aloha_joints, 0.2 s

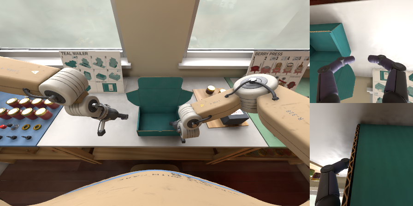R joints 78 8 -122 104 -66 -53 97, 401 -142 812, 56 -3 -83, 1 100 -4, 5, tips 0 -14 129, 0 8 130. L joints 99 32 -110 131 -68 -25 95, 360 187 934, 34 -13 -93, 3 99 -13, 29, tips 0 23 130, 0 -23 130. Torso joints 540. Base. Head 0 52. Camera 94 3 1403, 62 0 -79, 0 -100 0
[1.735, 0.563, -1.921, 2.286, -1.187, -0.437, 1.651, 0.23, 0.000, 0.023, 0.130, 0.000, -0.023, 0.130, 1.370, 0.142, -2.124, 1.807, -1.156, -0.933, 1.700, 0.04, 0.000, -0.014, 0.129, 0.000, 0.008, 0.130, 0.540, 0.000, 0.000, 0.000, 0.001, 0.901]

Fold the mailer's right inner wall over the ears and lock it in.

[1.737, 0.543, -1.919, 2.279, -1.194, -0.433, 1.667, 0.23, 0.000, 0.023, 0.130, 0.000, -0.023, 0.130, 1.370, 0.155, -2.133, 1.814, -1.134, -0.943, 1.686, 0.00, 0.000, -0.011, 0.128, 0.000, 0.002, 0.127, 0.540, 0.002, -0.025, 0.000, 0.004, 0.899]
